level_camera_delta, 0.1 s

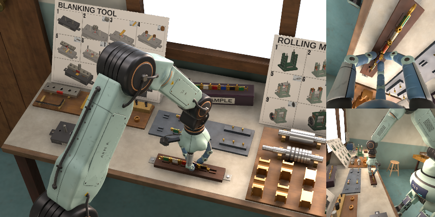R 27 1336 1027, -2 100 -5, 31 6 95, 20, tips 0 -19 146, 15 9 146, -15 9 146. Camera 2171, -4 73 69, 100 5 0

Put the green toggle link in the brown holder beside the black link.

R499491501500500500501i501500500m499500500
